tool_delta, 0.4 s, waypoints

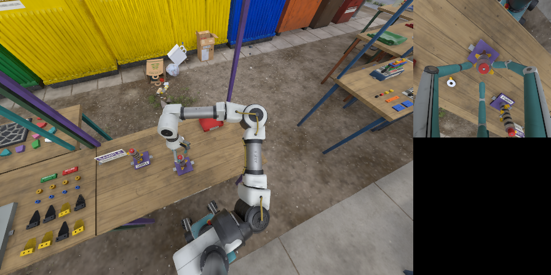R -160 755 335, 0 100 0, -87 0 -49, 54, tips 0 -33 199, 29 17 199, -29 17 199. Camera 953, 0 86 52, 100 0 0

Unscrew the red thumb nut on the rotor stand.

R501506502500500500503t500497500i501501500m499501500
